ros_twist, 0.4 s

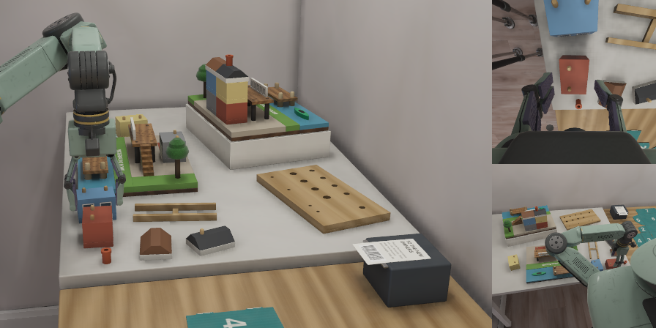R 497 -115 87, 0 0 -100, 100 -3 0, 72. Base. Camera 485 -1422 645, 21 91 -36, 98 -22 2

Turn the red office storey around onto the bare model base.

twist: {linear: {x: -0.001, y: 0.002, z: -0.024}, angular: {x: 0.00, y: 0.00, z: -0.02}}
gripper: {position: 0.072}
cmd_vel: {linear: {x: 0.000, y: 0.000}, angular: {z: 0.000}}
